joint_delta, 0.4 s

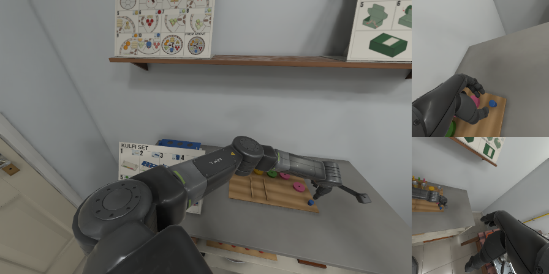R joints 126 50 -63 104 96 -115 55, 352 -237 586, 0 1 -100, 100 0 0, 96, tips 15 -12 123, 21 106 124, 4 106 125, -13 107 122, -28 104 102. L joints 79 5 -100 49 59 -49 54, 657 16 99, -1 0 -100, -100 9 1, 30, tips 15 -24 124, 24 -69 125, 6 -70 125, -10 -40 66, -22 -39 59. Torso joints 396. Base. Head 50 35. Camera 49 65 665, 52 63 -58, 77 -64 0

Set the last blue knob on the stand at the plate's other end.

L483488499475489517501501t500500500m500500500r500500500l500500500 B500500500
